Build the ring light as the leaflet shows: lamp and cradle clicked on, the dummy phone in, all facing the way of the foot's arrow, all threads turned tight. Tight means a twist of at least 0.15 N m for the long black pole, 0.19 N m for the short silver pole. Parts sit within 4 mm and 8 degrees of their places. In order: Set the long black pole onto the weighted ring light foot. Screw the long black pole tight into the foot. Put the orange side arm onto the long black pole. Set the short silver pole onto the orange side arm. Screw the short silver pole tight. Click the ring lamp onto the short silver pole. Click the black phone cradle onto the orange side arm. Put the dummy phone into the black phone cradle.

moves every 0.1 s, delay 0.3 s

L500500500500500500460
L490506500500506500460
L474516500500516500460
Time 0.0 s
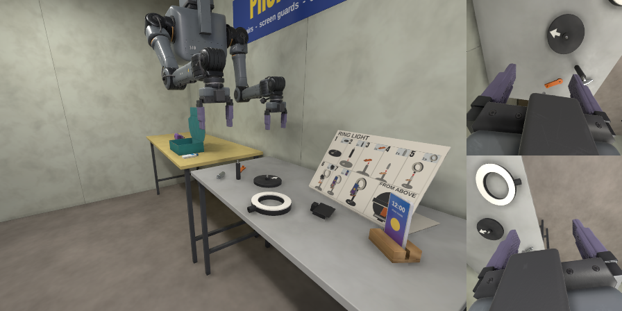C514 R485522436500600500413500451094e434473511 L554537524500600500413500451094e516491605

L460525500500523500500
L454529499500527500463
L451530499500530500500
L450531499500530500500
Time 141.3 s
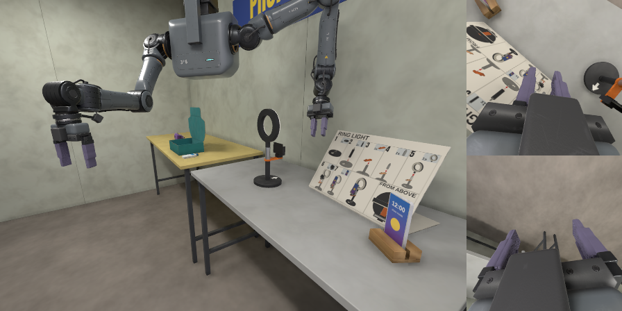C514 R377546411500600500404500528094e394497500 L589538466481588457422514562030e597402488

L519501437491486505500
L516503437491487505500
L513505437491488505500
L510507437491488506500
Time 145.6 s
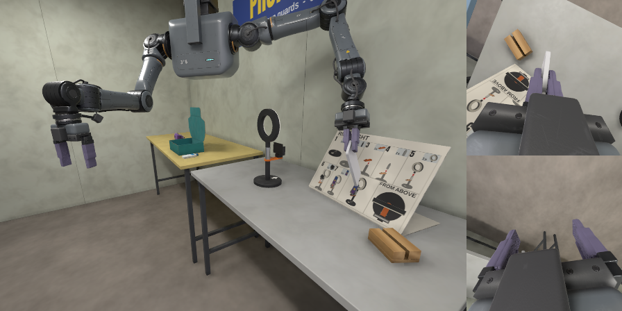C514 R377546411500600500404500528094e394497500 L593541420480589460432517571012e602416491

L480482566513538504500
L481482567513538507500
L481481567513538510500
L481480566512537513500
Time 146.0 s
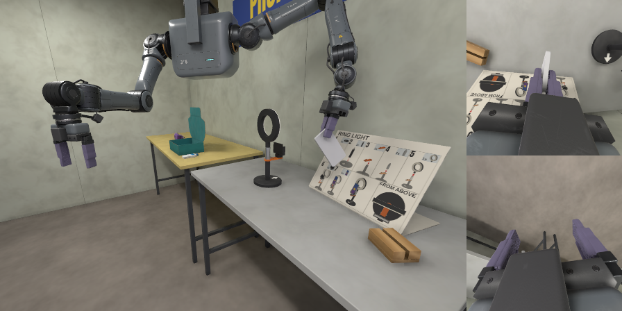C514 R377546411500600500404500528094e394497500 L583534449470595496482499598012e596399488

L481479566512535516500
L481479566512534519500
L480480565512533521500
L478483563512530523500
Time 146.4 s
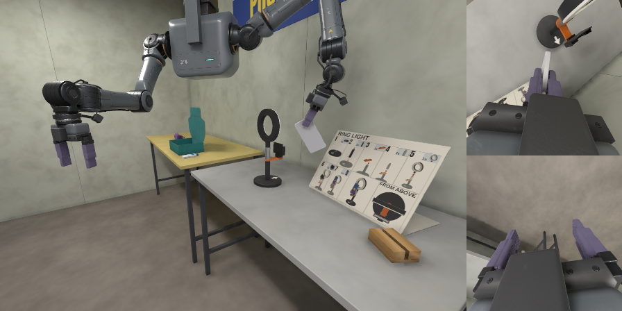C514 R377546411500600500404500528094e394497500 L574526478464588532540484590012e588390482

L477488556511526523500
L479499532507516515500
L483510508503506506500e503521490
L490510499501502502500
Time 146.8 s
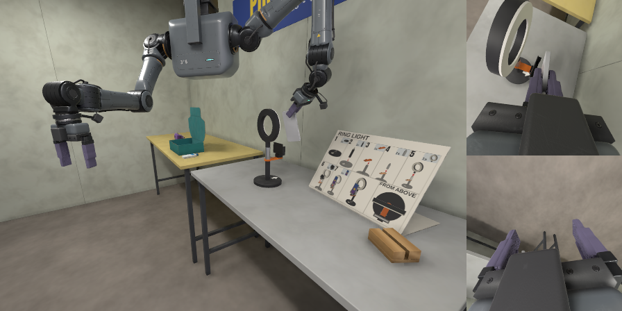C514 R377546411500600500404500528094e394497500 L565518507463568563582491557012e582391472

L495505499
L498502499
hold
hold
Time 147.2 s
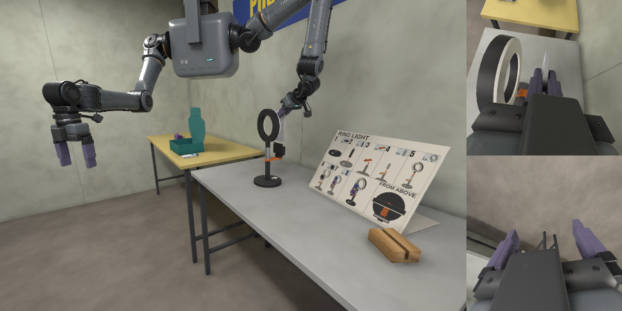C514 R376546411500600500404500528094e394497500 L558520515465558573590500543012e583399466

hold
L501500500501500500500
L503502499
L503504499501500501500
L501505500
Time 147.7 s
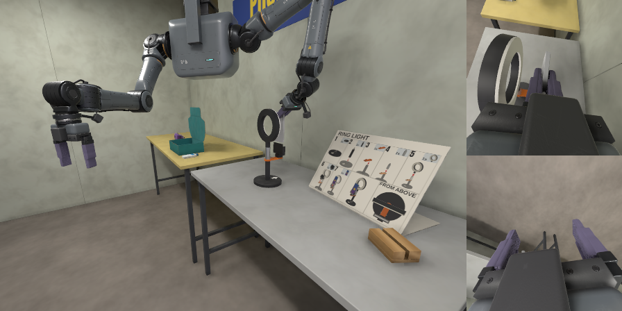C514 R377546411500600500404500528094e394497500 L557520514465559573590500543012e583400466

L500505500
L500505500
L499505499
L499505499
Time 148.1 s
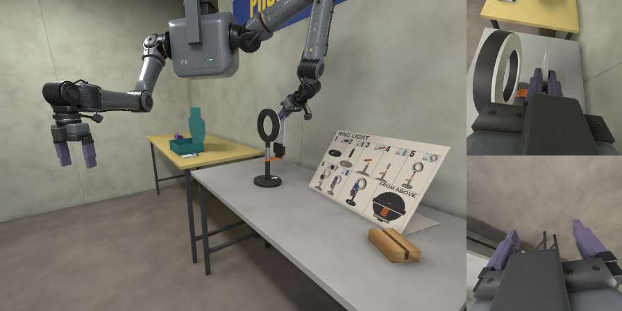C514 R377546411500600500404500528094e394497500 L558522514464557574590500544012e584402466

L500505499
L500505500
L500505500
L500505500
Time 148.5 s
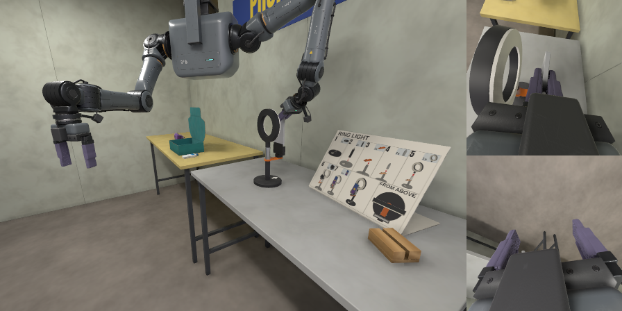C514 R377546411500600500404500528094e394497500 L558524514464557574590500543012e585405466

L500505500
L500505500
L500505500
L500505500
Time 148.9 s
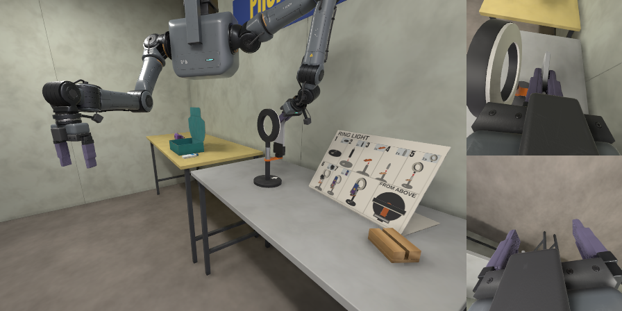C514 R377546411500600500404500528094e394497500 L558527514464557574590500543012e586407466

L500505500
L500505500
L500505500
L500505500
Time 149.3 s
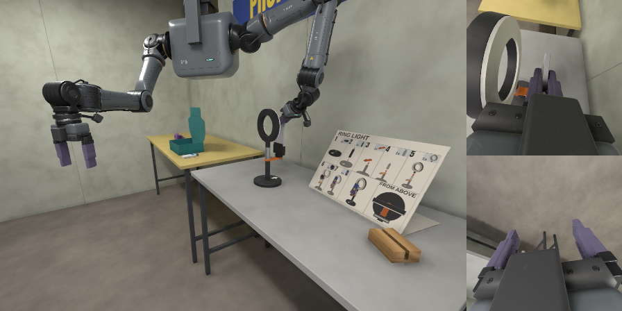C514 R377546411500600500404500528094e394497500 L558529514464557574590500543012e587410466

L500505500
L500505500
L500505500e506507505
L500505499e508508508
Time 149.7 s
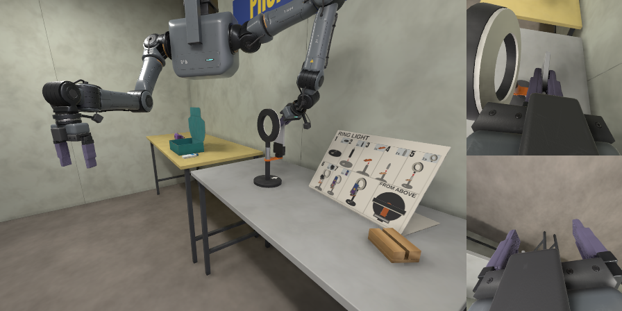C514 R377546411500600500404500528094e394497500 L558532514464557574590500544012e588412466

L500505499e508507508
L500505500e507509508
L500504500
hold
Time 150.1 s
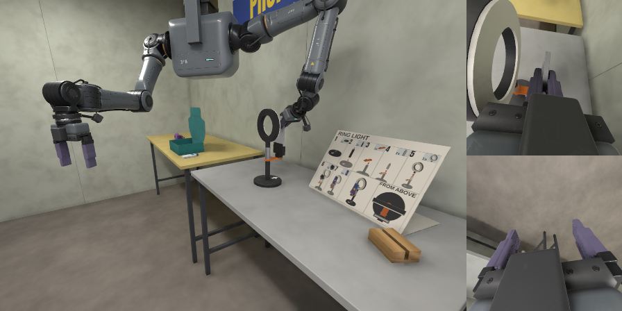C514 R377546411500600500404500528094e394497500 L558534514464557574590500543012e590416468

L500500500
hold
hold
hold
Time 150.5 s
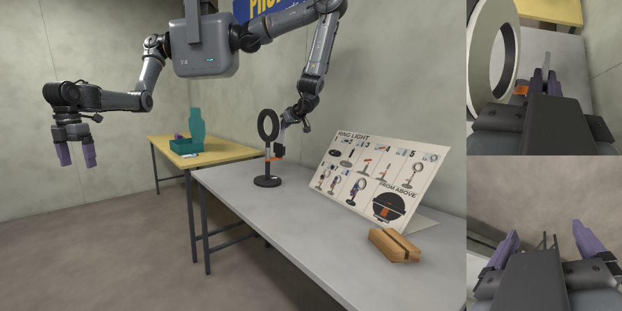C514 R377546411500600500404500528094e394497500 L558535514464557574590500543012e592418470

hold
hold
L500500500500500500518
hold
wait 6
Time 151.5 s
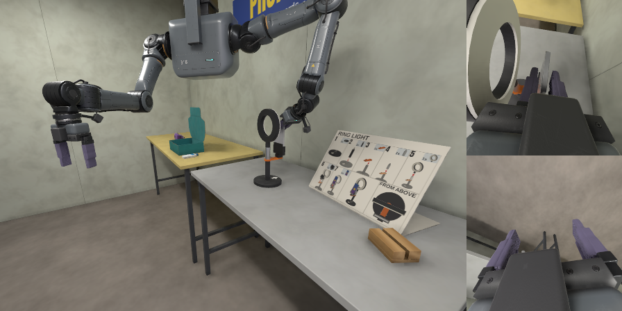C514 R377546411500600500404500528094e394497500 L558535514464557574590500543029e592418470

hold
hold
L507488486
L512477474
